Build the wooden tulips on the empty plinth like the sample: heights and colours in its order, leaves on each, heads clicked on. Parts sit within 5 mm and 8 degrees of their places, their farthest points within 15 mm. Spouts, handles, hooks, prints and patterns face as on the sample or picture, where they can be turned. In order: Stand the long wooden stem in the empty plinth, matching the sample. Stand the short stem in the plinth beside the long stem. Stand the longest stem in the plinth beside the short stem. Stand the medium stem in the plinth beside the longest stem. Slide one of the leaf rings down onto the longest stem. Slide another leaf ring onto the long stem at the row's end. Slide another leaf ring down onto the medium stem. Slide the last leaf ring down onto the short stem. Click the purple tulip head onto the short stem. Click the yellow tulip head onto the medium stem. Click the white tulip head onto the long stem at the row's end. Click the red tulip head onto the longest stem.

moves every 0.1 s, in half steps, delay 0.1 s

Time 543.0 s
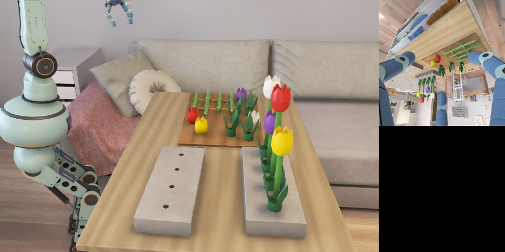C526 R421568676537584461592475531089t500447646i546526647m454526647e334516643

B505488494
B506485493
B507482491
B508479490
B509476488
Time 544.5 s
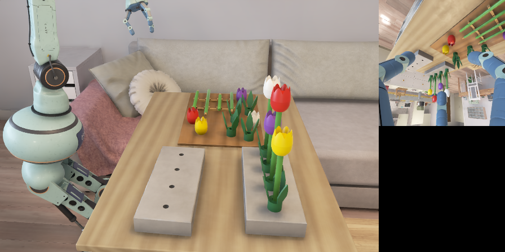C526 R451568625530584456595475517089t500447646i546526647m454526647e358516607

B515459481
B515460481
B515461481
B515461481
B514462482
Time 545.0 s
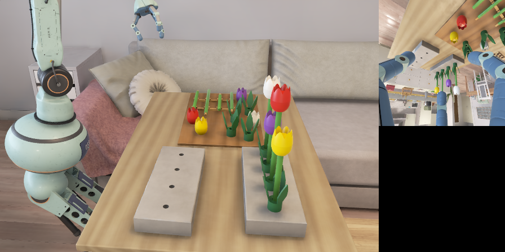C526 R462568598527584454596475510089t500447646i546526647m454526647e368516587

B515461481
B514463482
B513465483
B513466483
B513467484
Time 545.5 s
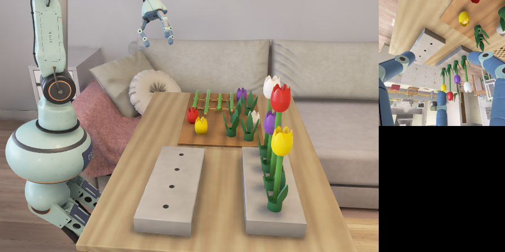C526 R471568572524584452597475504089t500447646i546526647m454526647e377516567

B511470486
B511472487
B510474487
B509477488
B508479490
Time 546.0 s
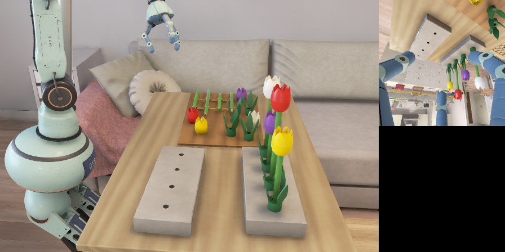C526 R477568551521585451597475499089t500447646i546526647m454526647e383516551

B507482491
B506485493
B505487494
B504490495
B502494497
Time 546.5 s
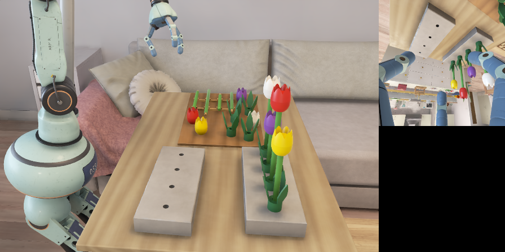C526 R480568540520584450597475496089t500447646i546526647m454526647e386516541

B501497499
hold
hold
R504500502t500502500i499500500m501499500
R515504515t500512500i490494500m510494500
